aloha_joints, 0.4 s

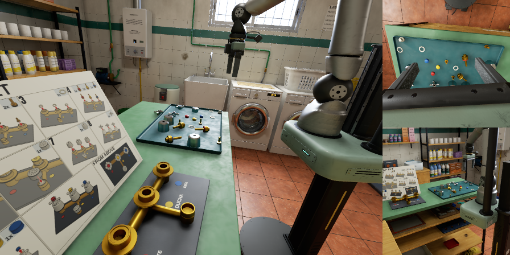R joints 19 1 -10 118 0 61 -28, 376 -178 1136, 0 0 -100, 0 100 0, 110. Torso joints 573. Base. Camera 578 654 1210, -5 -92 -39, -100 2 8
[0.324, 0.026, -0.167, 2.054, 0.005, 1.063, -0.494, 1.00, 0.573, 0.000, 0.000, 0.000]

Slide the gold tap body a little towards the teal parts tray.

[0.300, 0.023, -0.150, 2.070, 0.003, 1.049, -0.425, 0.64, 0.572, 0.000, 0.000, 0.000]
